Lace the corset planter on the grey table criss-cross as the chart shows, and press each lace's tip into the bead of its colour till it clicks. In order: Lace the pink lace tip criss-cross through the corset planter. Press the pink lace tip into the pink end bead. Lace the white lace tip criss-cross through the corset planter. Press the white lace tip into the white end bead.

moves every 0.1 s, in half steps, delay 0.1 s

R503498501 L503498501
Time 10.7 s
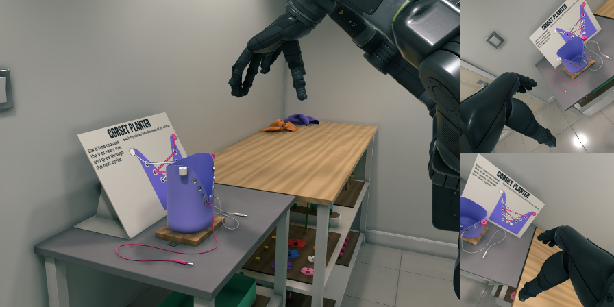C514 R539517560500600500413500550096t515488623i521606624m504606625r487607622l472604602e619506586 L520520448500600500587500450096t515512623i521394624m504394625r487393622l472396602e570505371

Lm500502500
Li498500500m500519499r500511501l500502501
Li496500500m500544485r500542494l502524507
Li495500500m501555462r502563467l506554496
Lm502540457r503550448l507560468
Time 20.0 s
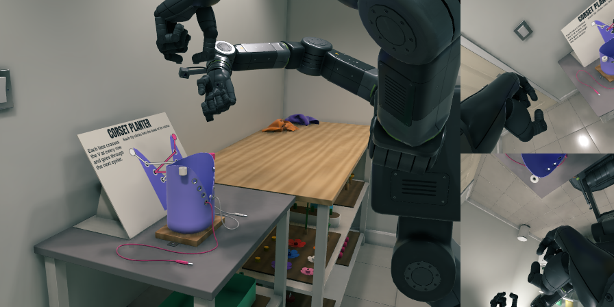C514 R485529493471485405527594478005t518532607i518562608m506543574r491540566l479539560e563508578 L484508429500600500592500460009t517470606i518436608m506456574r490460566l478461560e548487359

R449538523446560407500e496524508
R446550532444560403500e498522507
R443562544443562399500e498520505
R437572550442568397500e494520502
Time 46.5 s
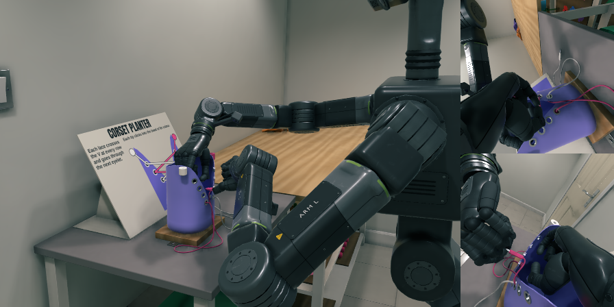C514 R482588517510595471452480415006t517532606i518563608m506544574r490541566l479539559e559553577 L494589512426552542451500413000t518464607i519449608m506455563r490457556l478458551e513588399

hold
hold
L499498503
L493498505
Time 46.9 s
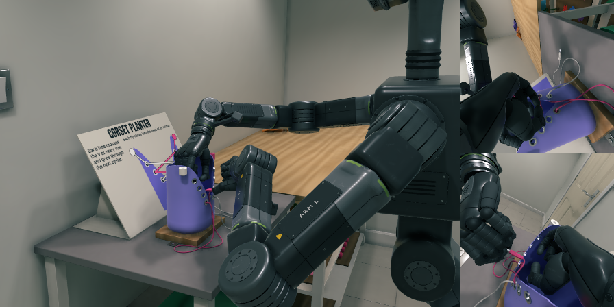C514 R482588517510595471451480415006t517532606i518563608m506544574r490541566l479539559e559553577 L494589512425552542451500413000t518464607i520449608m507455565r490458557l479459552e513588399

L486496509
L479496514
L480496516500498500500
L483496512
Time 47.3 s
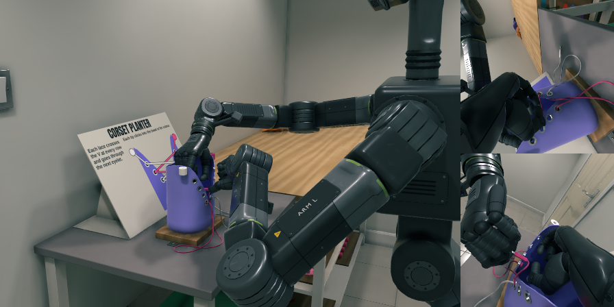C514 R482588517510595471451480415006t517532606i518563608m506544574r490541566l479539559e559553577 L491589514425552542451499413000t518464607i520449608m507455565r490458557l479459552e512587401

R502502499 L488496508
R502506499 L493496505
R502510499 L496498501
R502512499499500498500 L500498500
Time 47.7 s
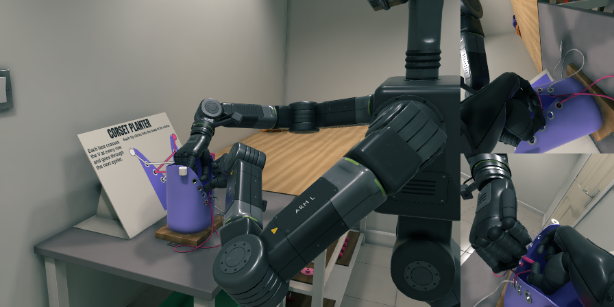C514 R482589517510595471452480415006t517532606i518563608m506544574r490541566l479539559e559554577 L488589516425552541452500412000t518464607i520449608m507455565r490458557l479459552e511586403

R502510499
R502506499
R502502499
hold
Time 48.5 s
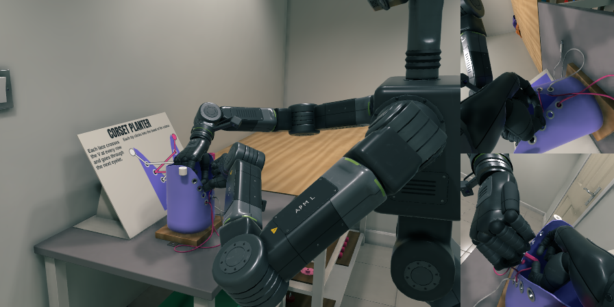C514 R481591517511595471451480415003t517534606i518560608m506544574r490541566l479539559e559555577 L487589516425552541452500412000t518464607i520449608m507455565r490458557l479459552e510586403

Ri501495500
Rt500501500i501495500
Rt500502500i500495500
Rt500503500
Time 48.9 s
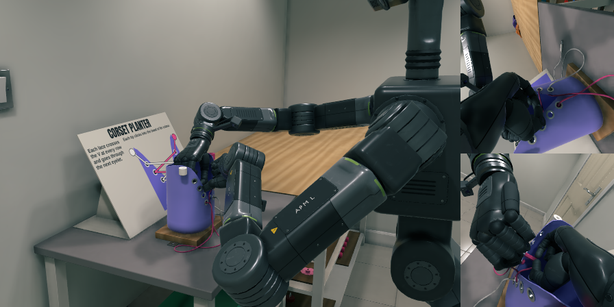C514 R481591517511595471451480415000t517537606i519554608m506544574r490541566l479539559e559555577 L487589516425552541452500412000t518464607i520449608m507455565r490458557l479459552e510586403

Rt500504500i500498499
Rt500505500
Rt500501499i500498499
Rt501502498i501496498m500500499r500500498l500500499
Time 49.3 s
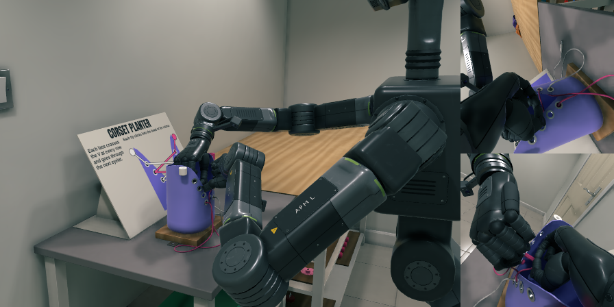C514 R481591517511595471451480415000t517540607i519552608m506544574r490541566l479539559e559555577 L487589516425552541452500412000t518464607i520449608m507455565r490458557l479459552e510586403

Rt501504497i501494497m500500497r500500497l501500497
Ri501495497m500500497r500500497
Rt501503498i501497498
Rt500499499i500503499m500500501r500500501l500500501
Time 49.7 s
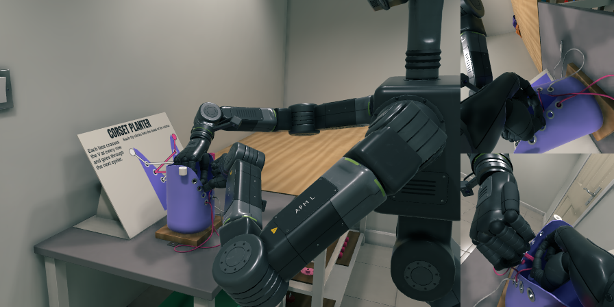C514 R481591517511595471451480415000t518540606i519551608m506544571r490540563l479539557e559555577 L487589516425552541452500412000t518464607i520449608m507455565r490458557l479459552e510586403

Rt500494500i499509500m500500502r500500502
Rt500492502i499511500m500500503r500500502l500500502
Rt500494501i499508501r500500502l500500502
Rt500497500
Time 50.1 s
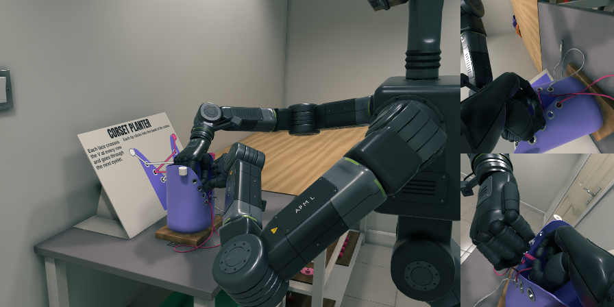C514 R481591517511595471451480415001t518535606i519558607m506543573r490540565l479539558e559555577 L487589516425552541452500412000t518464607i520449608m507455565r490458557l479459552e510586403

Ri499501500
hold
R504500499 Lt499496498m500500501r500500501l500500501
R504502499
R504502499t500505500i501495500
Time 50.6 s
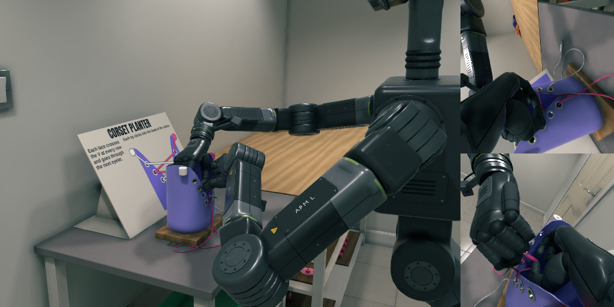C514 R482591517511595471451480415005t518532606i518562608m506544574r490540566l479539559e559555577 L487589516425552541452500412000t518464606i520449608m507455565r490458558l478459552e510586403

R502500499
Ri501495500
Ri500495500
Ri500495500
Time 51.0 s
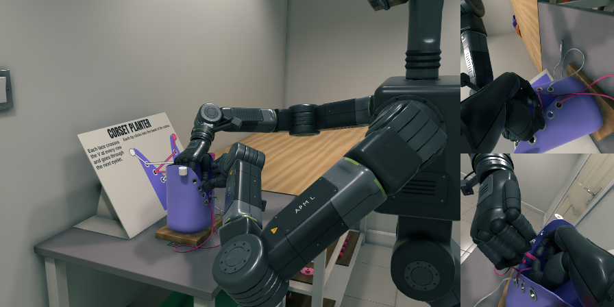C514 R482592517511595471451480415000t518537606i519557608m506543574r490540566l479539559e559556577 L487589516425552541452500412000t517464606i520449608m507455565r490458558l478459553e510586403

Rt500501500i501495500
Rt500498499i500499499
Rt500501498i500498498m500500499r500500499l500500499
Rt500503497i500497497m500500497r500500497l501500497
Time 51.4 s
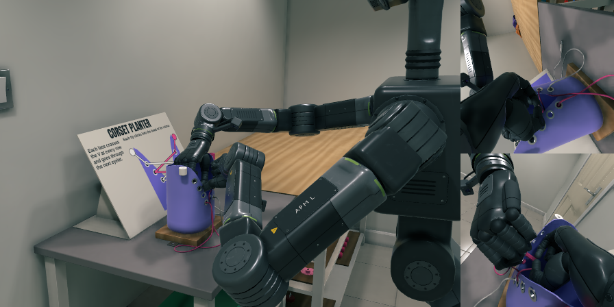C514 R482592517511595471451480415000t518536607i519554609m507543574r490540566l479539559e559556577 L487589516425552541452500412000t517464606i520449608m507455565r490458558l478459553e510586403

hold
Rt501504499i501495498m500500497r500500497l501501497
Rm500500497r500500497l501500497
Rm500500497r500500497l500500498
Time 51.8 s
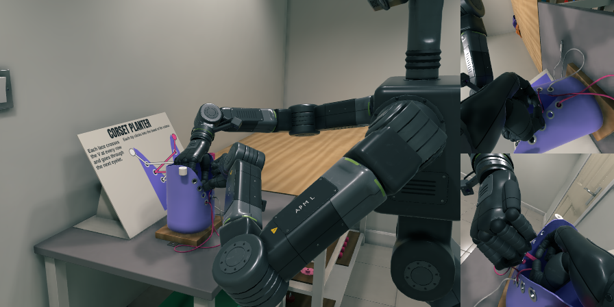C514 R482592517511595471451480415000t518536606i519554608m507544571r490540563l479539556e559556577 L487589516425552541452500412000t517464606i520449608m507455565r490458558l478459553e510586403

Rt500505498m500500497r500500497l500500498
hold
Rt500504498i500497498m500500498l500500499
Rt500501499i500499499m500500501r500500501
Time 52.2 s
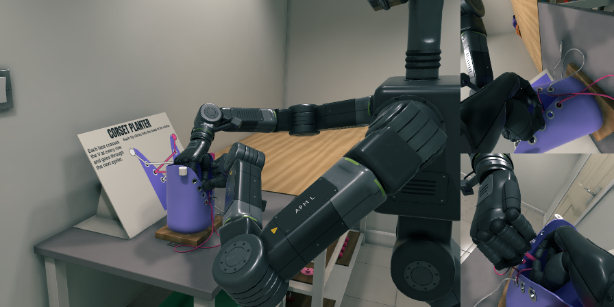C514 R482592517511595471451480415000t518536606i519553608m507544567r490540560l479539554e559556577 L487589516425552541452500412000t517464606i520449608m507455565r490458558l478459553e510586403

Rt500499500i500501500l500500501
Rt500498500
Rt500497500i500502500
Rt500497500i500503500
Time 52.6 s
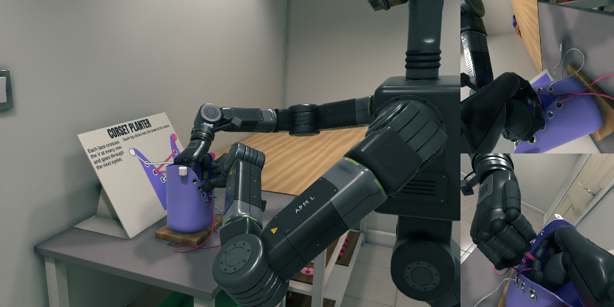C514 R482592517511595471451480415000t518535606i519554608m507544568r490540560l479539554e559556577 L487589516425552541452500412000t517464606i520449608m507455565r490458558l478459553e510586403

Rt500494501i499508500m500500502r500500502l500500501
Rt500497500l500500503
Rt500499500m500500505r500500502l500500504
Rt500502500r500500502
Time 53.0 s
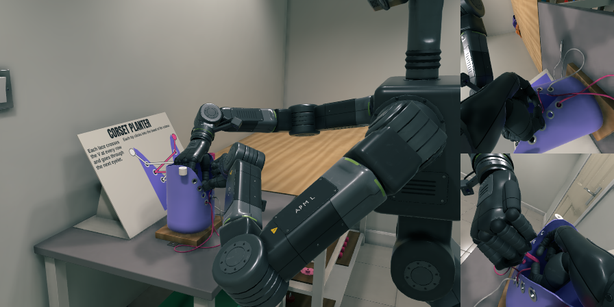C514 R482592517511595471451480415007t517530607i518561608m507544569r490540562l478539555e559556577 L487589516425552541452500412000t517464606i520449608m507455565r490458558l478459553e510586403

Rr500500502
R504500499t500501500m499500502r500500502l501500501
R503502497t500502500i500496500r500500502l501500501
Rt500504500i501494500
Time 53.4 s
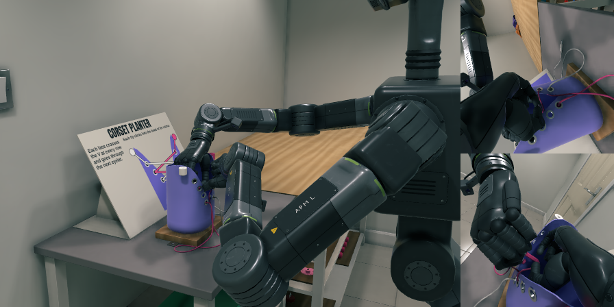C514 R482592517511595471451480415006t518532607i518562608m506543574r490540564l479539559e559556577 L487589516425552541452500412000t517464606i520449608m507455565r490458558l478459553e510586403

R502500499t500504500 Lt502496499
Ri501494499
Ri500494499
R502498499t500502500i500495500
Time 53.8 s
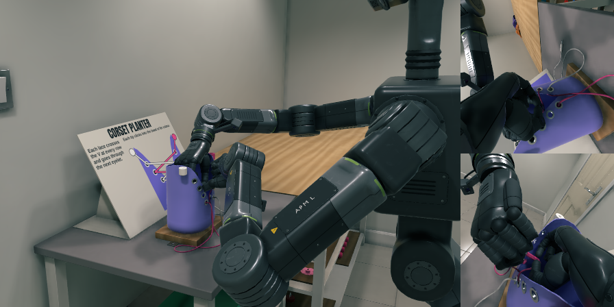C514 R482592517511595471451480415000t518536607i519556608m506543574r490540566l479539559e559556576 L487589516425552541452500412000t518464607i520449608m507455565r490458558l478459553e510586403

Rt500500499i500499500
Rt500501498i500498498m500500499
Rt501503497i501496496m500500497r500500497l500500498
hold
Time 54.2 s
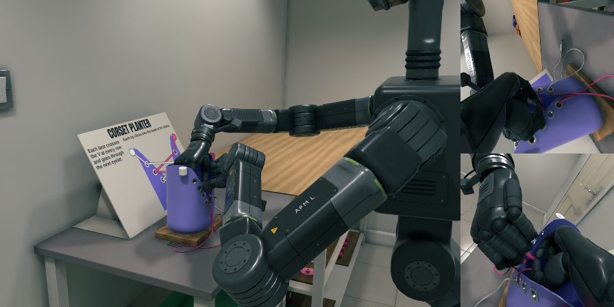C514 R482592517511595471451480415000t517536606i519554608m506543574r490540566l479539559e559556576 L487589516425552541452500412000t518464607i520449608m507455565r490458558l478459553e510586403

Rt501504498i501495498m500500497r500500497l501500497
Rm500500497r500500497
Rm500500497l500500498
Rt500505498m500500497r500500497l500500498
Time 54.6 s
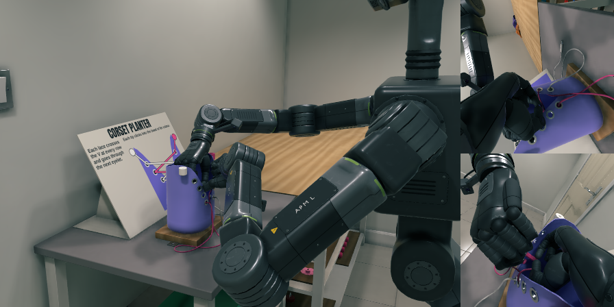C514 R482592517511595471451480415000t518536606i519553608m506543570r491540562l479539556e559556576 L487589516425552541452500412000t518464607i520449608m507455565r490458558l478459553e510586403

hold
Rm500500497r500500497l500501498
Lt500498499i500502499
Rm500500497r499501498l500501498 Lt500501500i500501500
Li500499500
Lt500502500i500498500
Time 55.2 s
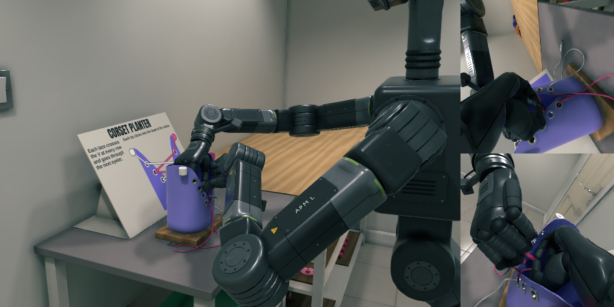C514 R482592517511595471451480415000t518536606i519553608m506543565r490540558l479541553e559556576 L487589516425552541452500412000t518464607i519448608m507455565r490458558l478459553e510586403

Rm500501499r500502499l500501499 Lt500502500i500497500
Lt500503500i500497500
Lt500506501i499491500m500501503r500501502l500501502
Lt500503500m500501505r500501504l501502503
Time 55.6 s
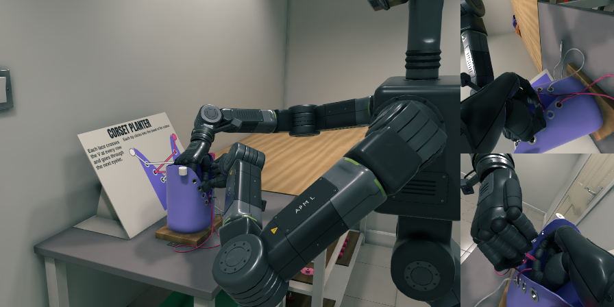C514 R482592517511595471451480415000t517536606i519553608m506544563r490542556l478542552e559556576 L487589516425552541452500412002t518467607i519445608m507455565r490458558l478459553e510586403

Lt500500499m500500506r500500504l500501502
Lm500500505r500499503l500500502
L505496496r500500502l500500502
L512490492m499500502r500500502
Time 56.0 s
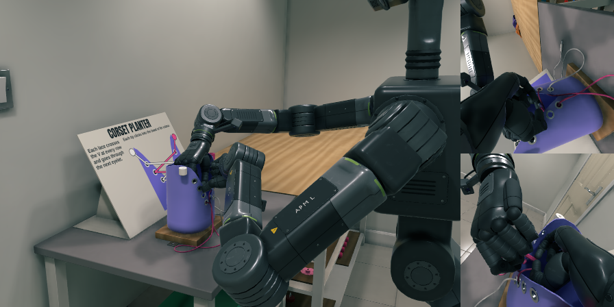C514 R482592517511595471451480415000t517536606i519553608m506544563r490542556l478542551e559556576 L487589516425552541452500412007t518469606i518437608m507456572r490458563l478460556e510586403

L519482483l501500502
L529474475m500500501r500501501
L529476473r500501501
L522480479l500500501
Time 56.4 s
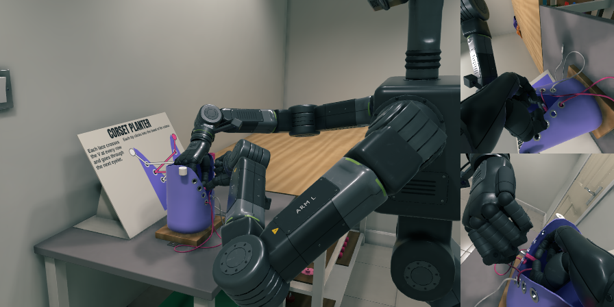C514 R482592517511595471451480415000t517536606i519553608m506544563r490542556l478542551e559556576 L491586513425552541452499412007t518468606i518437608m506456574r490458565l479460558e511585400

L512488487r500501501
L507492495l500501501
hold
hold
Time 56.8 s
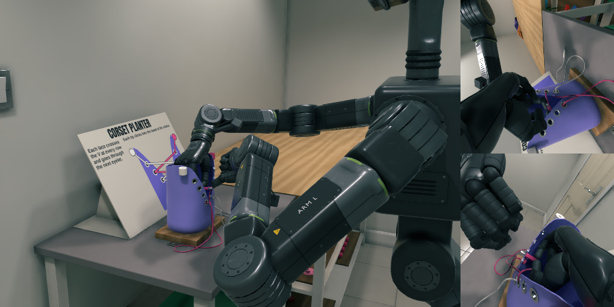C514 R482592517511595471451480415000t517536606i519553608m506544563r490542556l478542551e559556576 L494584510425552541452500412007t518468606i518437608m506456574r490460566l478460559e511585398

L503498501
hold
L503498501
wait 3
R502494499 L499500504498498494500
R502492499 L495502510493496487500
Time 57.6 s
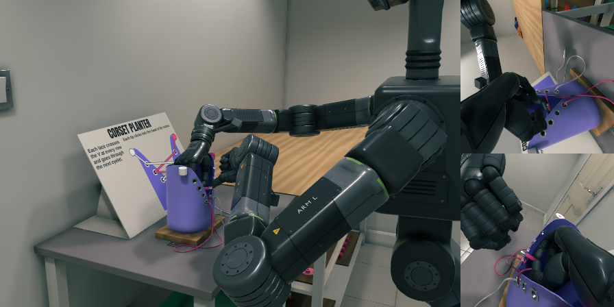C514 R482592517511595471451480415000t517536606i519553608m506544563r490542556l478542551e559556576 L494584510425552541452500412007t518468606i518437608m506456574r490460566l478461560e511585399

R502490499 L489506517491494480500
R503492501 L486508520487492475500
L486508520486492473500
L486508520487494477500
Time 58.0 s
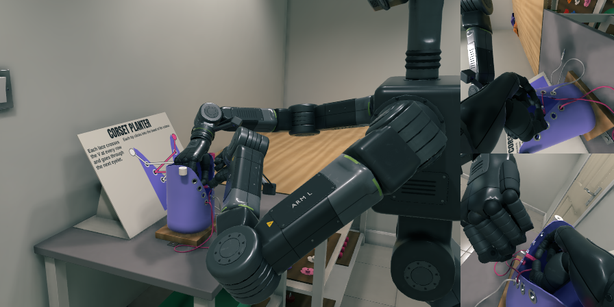C514 R482591517511595471451480415000t517536606i519553608m506544563r490542556l478542551e559555577 L491586513432566533456500410007t518468606i518437608m506456574r490460566l478461560e508583405

R502496499 L486510514492496484500
L487508511495498491500
L491506505
L495504504
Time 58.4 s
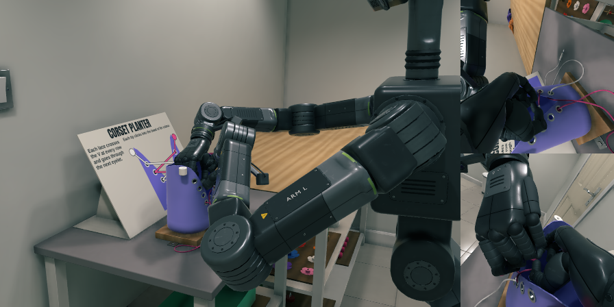C514 R482591517511595471451480415000t517536606i519553608m506544563r490542556l478542551e559555577 L488588516439574528458499409007t518468606i518437608m506456574r490460566l478461560e505581411

hold
L500498500
hold
Lt499495500i500505499
hold
Lt500496500i500505500
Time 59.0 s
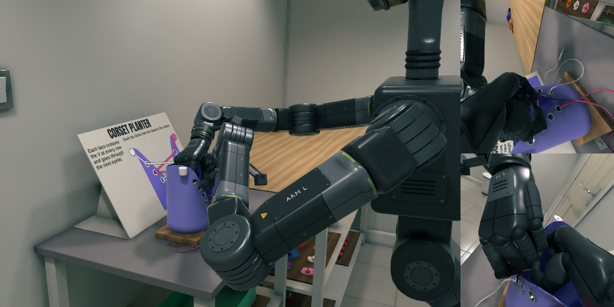C514 R482591517511595471451480415000t517536606i519553608m506544563r490542556l478542551e559555577 L488589516439574528458499409005t518467606i518438608m506456574r490460566l478461560e505581411

Li500505500
hold
Lt500499500i501505500
Lt500498500i501504500
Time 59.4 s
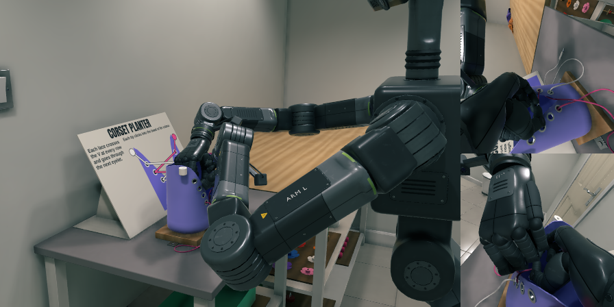C514 R482591517511595471451480415000t517536606i519553608m506544563r490542556l478542551e559555577 L488589516439574528458499409000t518464606i519445608m507456574r490460566l478461560e505581411

Lt500497500
Lt500500499i500501499
Lt500497497i500503497m500500497r500500498l501499498
Lt501496496i501505496r500500497
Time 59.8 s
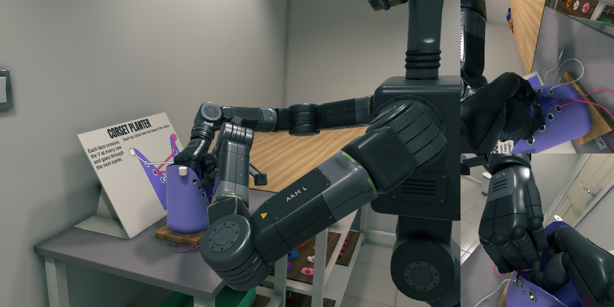C514 R482591517511595471451480415000t517536606i519553608m506544563r490542556l478542551e559555577 L488589516439574528458499409000t518463607i519447608m506456574r490460566l478461560e505581411

Lt501496497i501504497m500500497r500500497l501499497
R502498499 Lt501494498i501505498m500500497r500500497
Lm500500497r500500497l500500498
Lm500500497r500500497l500500498
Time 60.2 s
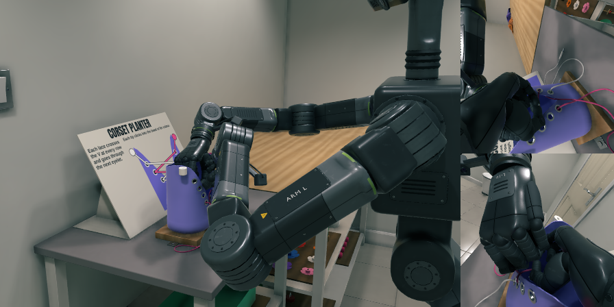C514 R482591517511595471451480415000t517536606i519553608m506544563r490542556l478542551e559555577 L488589516439574528458499409000t518463606i520448607m507456570r490460563l479460557e505581411

Li501506497m500500497r500500497l500500498
hold
Lt501493497m500500497r500499497l500499498
hold
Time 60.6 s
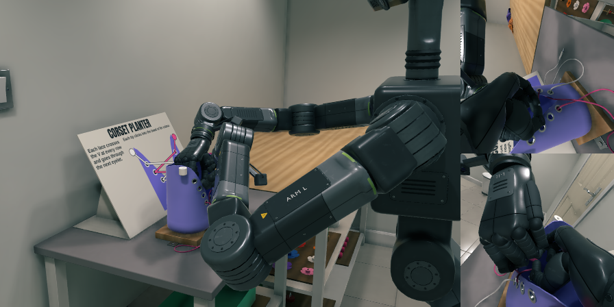C514 R482591517511595471451480415000t517536606i519553608m506544563r490542556l478542551e559555577 L488589516439574528458499409000t518463606i520448608m507456567r490460559l479460554e505581411

L501498497
Lm500499498r500499499l500499498
hold
hold
Rt501502499i500498499 Lr499499499
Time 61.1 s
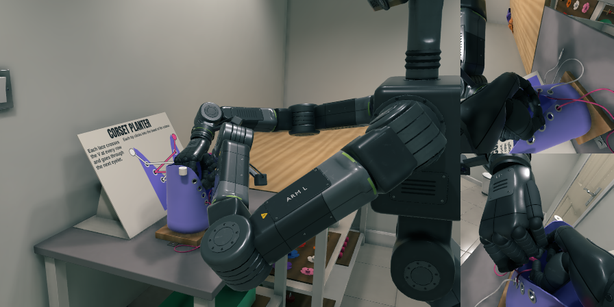C514 R482591517511595471451480415000t517536606i519553608m506544563r490542556l478542551e559555577 L488589516439574528458499409000t518463607i520448608m507455563r490458557l478458551e505581411

Rt501500500i500499500
Rt500499500i500501500
Rt500498500i500502500
Rt500497500i500503500
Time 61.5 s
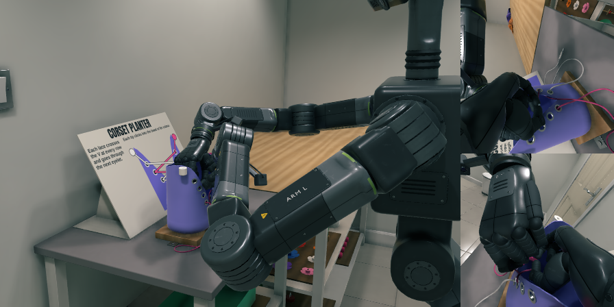C514 R482591517511595471451480415000t518535606i519553608m506544563r490542556l478542551e559555577 L488589516439574528458499409000t518463607i520448608m507455563r490458556l478458551e505581411

Rt500494501i499508500m500500502r500499502l500499501
Rt500497500i499508500m500500506r500499504l501497503
Rt500499500l501498506
Rt500501500m500500506r500499506
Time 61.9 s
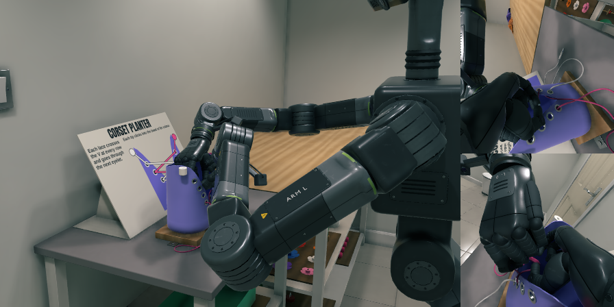C514 R482591517511595471451480415007t517530607i518561608m506544567r490541559l479540554e559555577 L488589516439574528458499409000t518463607i520448608m507455563r490458556l478458551e505581411

Rt500501500m500499505l500500503
R502494499m500500502r500499505l500500502
R500488500m500500502r500500502l500500502
R498484501m500500502r500500502e496486499
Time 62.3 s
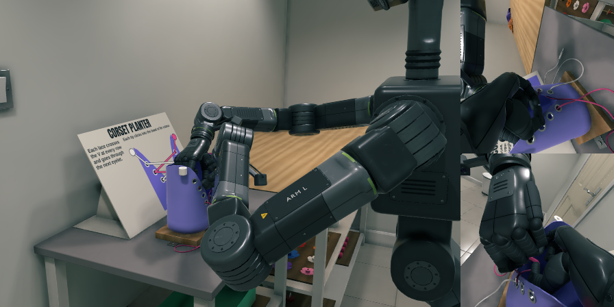C514 R482590517511595471451480415006t517531607i518563608m506544572r490540565l479539558e559555577 L488589516439574528458499409000t518462607i520448608m507455563r490458556l478458551e505581411

R498484501
R500488500
hold
hold
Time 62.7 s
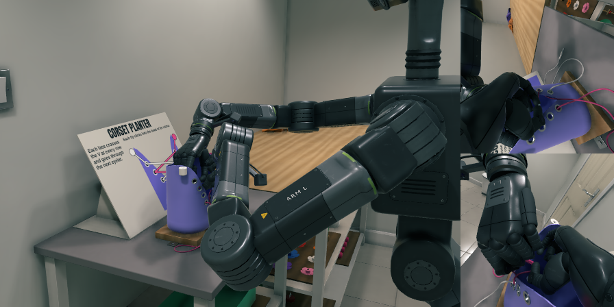C514 R481588517511595471451480415006t517532607i518563608m506543574r490540566l479539559e558553577 L488589516439574528458499409000t518462607i520448608m507455563r490458556l478458551e505581411

hold
L502498499503500503500
L502498499505502507500
L501498497507506514500
L503500497511508519500
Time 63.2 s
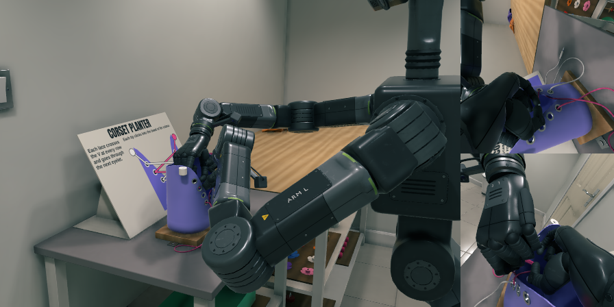C514 R481588517511595471451480415006t517532607i518563608m506543574r490540566l479539559e558553577 L487589516437572530457500410000t518462607i520448608m507455563r490458556l478458551e506582410

L503500497511508519500
L501500497508508516500
R503504501 L499498498507506513500
R504510501 L502500499505504507500
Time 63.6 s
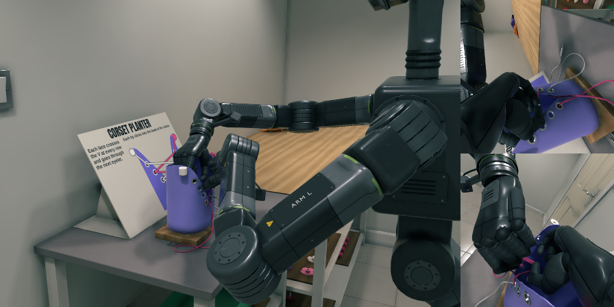C514 R481588517511595471451480415006t517532607i518563608m506543574r490540566l479539559e558553577 L487589516430561538452500412000t518462607i520448608m507455563r490458556l478458551e508584406

R504514501
R504510501
R504506501
hold
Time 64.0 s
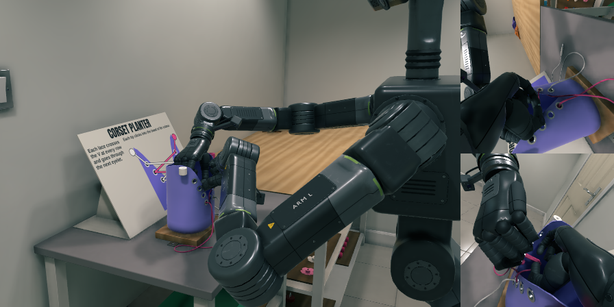C514 R482591517511595471451480415006t517532607i518563608m506543574r490540566l479539559e559554577 L487589516430559540451500413000t518462607i520448608m507455563r490458556l478458551e509584404

hold
Rt500503500i500496500
Rt500505500i500494500 L500498500501500502500
hold
Ri501494500 L502498499
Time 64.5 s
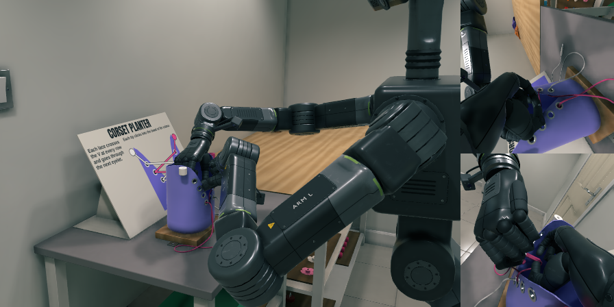C514 R482591517511595471451480415002t518534607i518560609m506543574r490540566l479539559e559555577 L487589516429559540451500413000t518462607i520448608m507455563r490458556l478458551e509584404

Rt500497499i501494499
Ri501494499
Rt500499499i500498498
Rt500504499i500497498m500500499r500500498l500500499
